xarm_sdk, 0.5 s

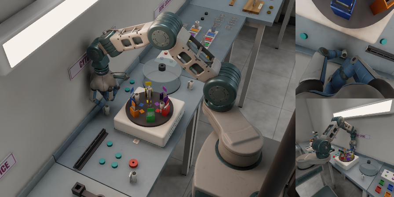R 636 -66 88, -2 0 -100, 41 91 0, 34, tips 0 -26 158, -23 0 96, 0 27 157, 16 0 128. Base. Camera 26 736 1055, 33 -64 -69, -89 -45 -1
arm.set_servo_cartesian([636.2, -66.2, 87.8, -179.8, -0.9, 155.5])
arm.set_gripper_position(180)
arm.move_thumb(0.0, -26.2, 157.6)
arm.move_index(-22.5, 0.0, 96.4)
arm.move_middle(0.0, 26.8, 157.4)
arm.move_ring(15.6, 0.0, 127.9)
base.move(0.0, 0.0, 0.0)

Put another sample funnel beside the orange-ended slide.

arm.set_servo_cartesian([637.1, -66.3, 79.4, -180.1, -0.2, 155.6])
arm.move_index(-23.4, 0.0, 97.9)
arm.move_middle(0.0, 26.8, 156.8)
arm.move_ring(18.8, 0.0, 124.7)
base.move(0.1, 0.0, 0.0)
